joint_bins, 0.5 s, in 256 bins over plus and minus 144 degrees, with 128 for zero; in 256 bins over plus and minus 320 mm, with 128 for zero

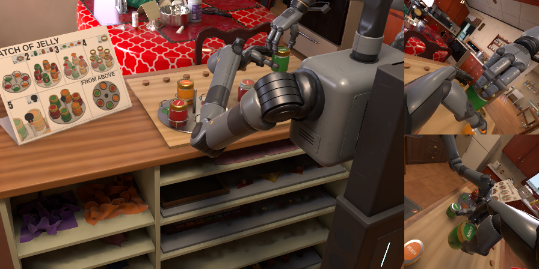R joints 90 78 -76 105 132 -65 -50, 543 -154 226, 3 -2 -100, -1 100 -2, 51, tips 17 13 124, 27 80 124, 6 80 124, -14 42 56. L joints 36 20 -28 97 91 -51 36, 550 -130 185, -49 -85 -20, -86 50 0, 95, tips 16 9 123, 29 -102 125, 6 -102 124, -13 -40 67. Torso joints 654. Base. Camera -694 875 870, 73 -42 -54, -48 -88 4

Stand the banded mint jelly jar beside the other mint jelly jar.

129 111 130 108 131 97 88 95 128 128 128 128 128 128 128 128 128 128 128 128 128 127 126 129 126 130 129 251 128 128 128 128 128 128 128 128 128 128 128 128 128 128 128 128
